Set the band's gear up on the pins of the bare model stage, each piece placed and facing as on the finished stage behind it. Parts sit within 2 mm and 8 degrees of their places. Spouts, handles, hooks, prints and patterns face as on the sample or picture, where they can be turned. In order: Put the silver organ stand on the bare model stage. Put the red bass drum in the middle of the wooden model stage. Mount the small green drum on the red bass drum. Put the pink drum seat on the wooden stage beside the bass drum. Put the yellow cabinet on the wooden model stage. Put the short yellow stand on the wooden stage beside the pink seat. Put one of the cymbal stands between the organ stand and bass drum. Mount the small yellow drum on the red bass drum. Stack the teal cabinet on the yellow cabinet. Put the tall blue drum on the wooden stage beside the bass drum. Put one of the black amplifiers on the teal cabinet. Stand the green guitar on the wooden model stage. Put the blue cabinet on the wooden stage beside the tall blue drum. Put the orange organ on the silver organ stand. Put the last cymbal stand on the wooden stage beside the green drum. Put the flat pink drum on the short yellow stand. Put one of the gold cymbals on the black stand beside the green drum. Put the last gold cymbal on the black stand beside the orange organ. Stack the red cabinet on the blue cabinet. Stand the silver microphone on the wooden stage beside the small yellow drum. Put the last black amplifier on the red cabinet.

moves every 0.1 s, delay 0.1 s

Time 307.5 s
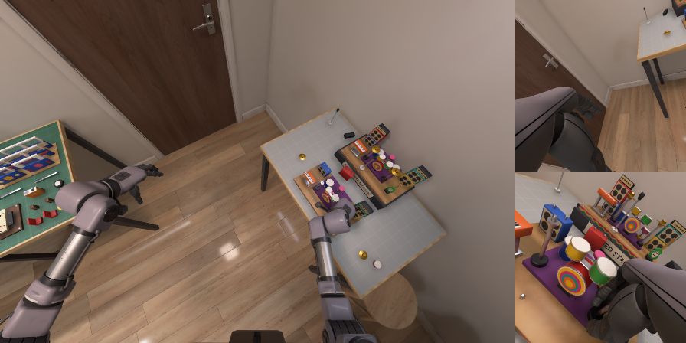C568 R584716289500600500577500564017t515528625i522560626m505560625r488542556l472539551e553651194 L401668302500600500462500408096t515512623i526395624m505394625r484394622l460398603e376621200 E500569

R500500500
hold
hold
hold
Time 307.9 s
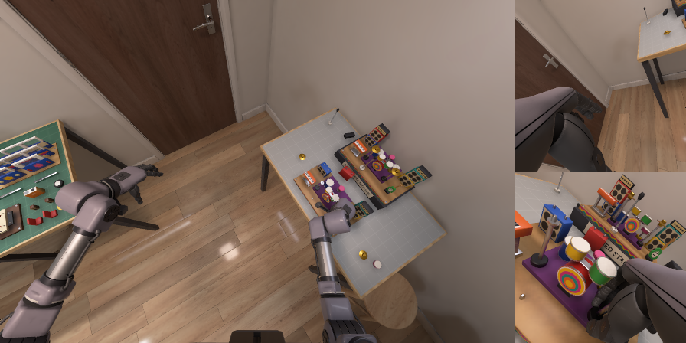C568 R584716289500600500577500564017t515528625i522560626m505560625r488542556l472539551e553651194 L401668302500600500462500408096t515512623i526395624m505394625r484394622l460398603e376621200 E500569

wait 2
Rt501513497m500495498r500501500l500501500
Rt501506499i500497499m500498499
Rt500499500i500501500m500501500r500499500l500499500
Rr500499500l500499500
Ri500501500
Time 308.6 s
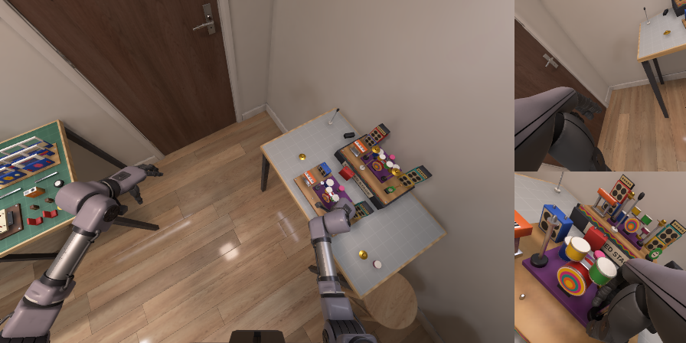C568 R584716289500600500577500564019t515527625i522561626m505561625r488542556l472539551e553651194 L401668302500600500462500408096t515512623i526395624m505394625r484394622l460398603e376621200 E500569

Rt500500499i500501500m500501500
Rt500499500i500502500m500502500
Rt500495500i501507500m500507500r500500502l500500501
Rt500492500i501513500m500510500r500499505l500499504
